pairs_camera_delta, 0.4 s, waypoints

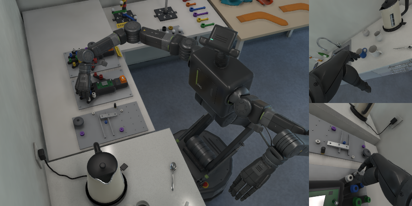R -357 -35 1721, -4 66 75, -8 75 -66, 1, tips 15 35 124, 16 59 125, 7 44 70, -10 41 63, -21 40 55. L 319 283 1132, -4 62 79, 83 -42 37, 96, tips 15 12 123, 21 -106 124, 4 -106 125, -13 -107 122, -28 -104 102. Base. Camera 2250, 4 -62 -78

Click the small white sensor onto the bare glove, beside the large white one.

R: position x=+0 y=+0 z=+0 rotation rx=-0.1 ry=+0.0 rz=+0.1 grip=+9 thumb thumb_x=+0 thumb_y=-6 thumb_z=+0 index index_x=-1 index_y=+6 index_z=+0 middle middle_x=+0 middle_y=+1 middle_z=+4 ring ring_x=+0 ring_y=+0 ring_z=+3 little little_x=+0 little_y=+0 little_z=+3 | L: position x=+0 y=+0 z=+0 | base forward=+0 left=+0 turn_left=+0.0
